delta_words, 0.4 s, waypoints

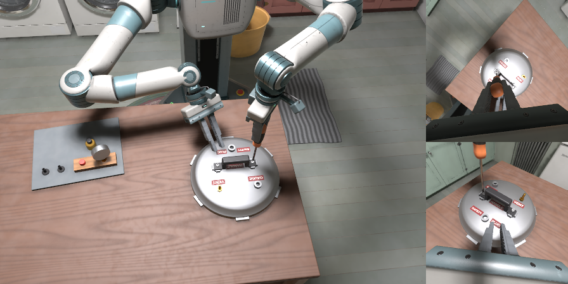R 42 1050 648, 37 76 -54, -82 0 -57, 18. L 156 877 587, 0 100 0, -53 0 -85, 29. Base. Camera 1109, 2 85 53, 100 -3 0

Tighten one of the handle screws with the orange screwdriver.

R left 1 down 6 tipaway 1 L down 3 near 1 ccw 47 close 10 B500500500
